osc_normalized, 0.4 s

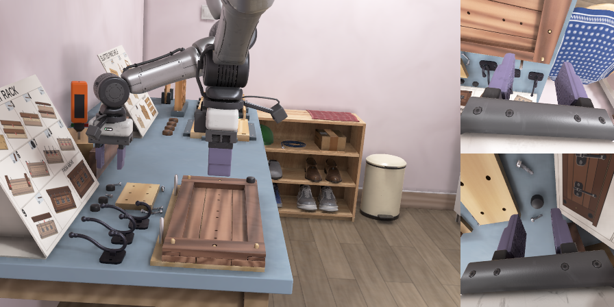R 171 -54 70, 0 0 -100, 100 0 0, 37. L -91 289 179, 0 0 -100, 0 100 0, 56. Base. Camera -96 1296 462, -1 -97 -25, -100 0 6

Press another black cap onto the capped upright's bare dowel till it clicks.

[0.001, -0.001, -0.054, 0.000, 0.000, 0.000, 0.22, 0.000, 0.000, 0.000, 0.000, 0.000, 0.000, -0.20, 0.000, 0.000, 0.000]
